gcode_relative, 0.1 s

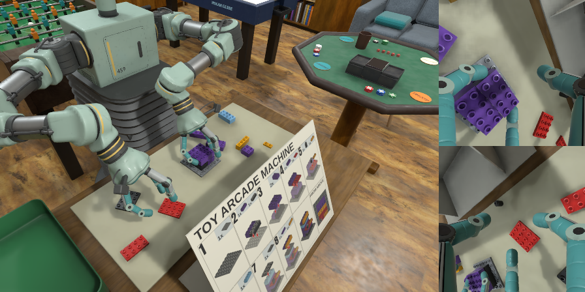R 624 -298 115, 53 24 -82, -74 -33 -58, 63, tips 0 -39 147, 34 20 147, -34 20 147. L 572 -72 67, 60 1 -80, 80 3 60, 73, tips 0 45 146, 38 -22 146, -38 -21 146. Base. Camera 957 -500 656, -45 56 -69, 75 66 5

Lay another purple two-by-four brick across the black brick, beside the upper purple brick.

T1 G91 G1 X0.0 Y0.0 Z0.0 A0.0 B0.0 C0.0 S63.3
T2 G91 G1 X0.0 Y0.0 Z0.0 A0.0 B0.0 C0.0 S86.4
T2 M100 (index) 1.6 -0.6 0.0
T2 M100 (middle) -0.5 -1.6 0.0
